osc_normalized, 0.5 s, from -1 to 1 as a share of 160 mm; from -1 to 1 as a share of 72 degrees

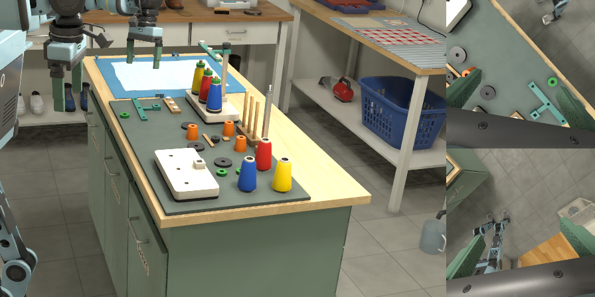R 400 -407 433, 0 0 -100, 0 -100 0, 110. L 393 404 251, -2 -22 -98, -85 52 -10, 110. Base. Camera 802 -1658 936, -5 90 -42, 99 9 8

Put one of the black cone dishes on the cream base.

[0.000, 0.000, 0.000, 0.000, 0.000, 0.000, -1.00, 0.122, -0.080, 0.088, 0.099, -0.002, 0.014, -1.00, 0.000, 0.000, 0.000]
